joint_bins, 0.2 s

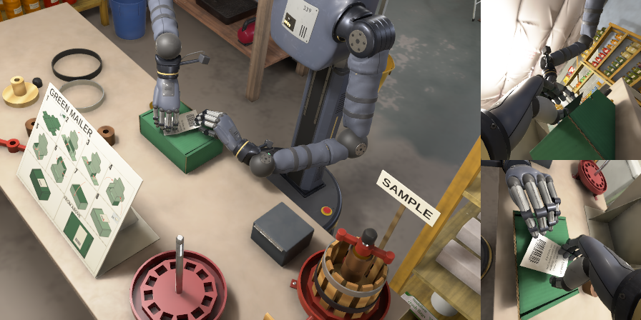R joints 78 30 -88 94 76 -64 8, 531 -49 97, -11 -20 -97, 53 82 -23, 52, tips 15 14 124, 21 81 125, 4 80 125, -12 81 122, -27 82 109. L joints 4 16 -14 95 120 -57 -106, 475 26 102, 42 -83 -36, 5 42 -91, 15, tips 14 -32 125, 21 -62 125, 4 -62 125, -12 -62 121, -27 -64 110. Torso joints 688. Base. Camera 1146 917 1140, -47 -50 -73, -79 61 10

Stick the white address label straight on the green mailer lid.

128 128 128 128 128 128 128 141 128 128 128 128 128 128 129 128 128 128 128 128 128 128 128 130 125 126 126 126 130 128 42 128 128 128 128 128 128 128 128 128 128 128 128 128 128 128 128 128 128 128
